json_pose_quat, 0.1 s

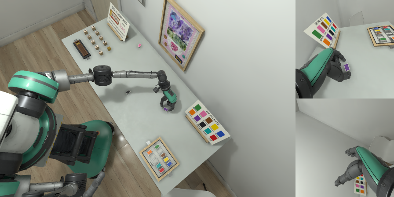R 516 -99 559, 67 72 17, 74 -65 -13, 96, tips 15 -12 123, 21 106 124, 4 106 125, -13 107 122, -28 104 102. L 654 324 39, -14 -39 -91, -93 36 -1, 26, tips 15 -19 124, 15 -75 125, 7 -43 74, -10 -40 66, -21 -39 59. Base. Camera 567 4 1004, -4 35 -94, 98 18 3
{"right": {"position": [0.516, -0.099, 0.559], "rotation": [0.354, -0.605, -0.218, -0.679], "gripper": 0.096, "thumb": [0.015, -0.012, 0.123], "index": [0.021, 0.106, 0.124], "middle": [0.004, 0.106, 0.125], "ring": [-0.013, 0.107, 0.122], "little": [-0.028, 0.104, 0.102]}, "left": {"position": [0.654, 0.324, 0.039], "rotation": [0.174, 0.554, -0.805, 0.124], "gripper": 0.026, "thumb": [0.015, -0.019, 0.124], "index": [0.015, -0.075, 0.125], "middle": [0.007, -0.043, 0.074], "ring": [-0.010, -0.040, 0.066], "little": [-0.021, -0.039, 0.059]}, "base": [0.000, 0.000, 0.000]}

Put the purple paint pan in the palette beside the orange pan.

{"right": {"position": [0.516, -0.099, 0.558]}, "left": {"position": [0.655, 0.324, 0.037], "rotation": [0.174, 0.553, -0.806, 0.123], "thumb": [0.015, -0.018, 0.124]}}
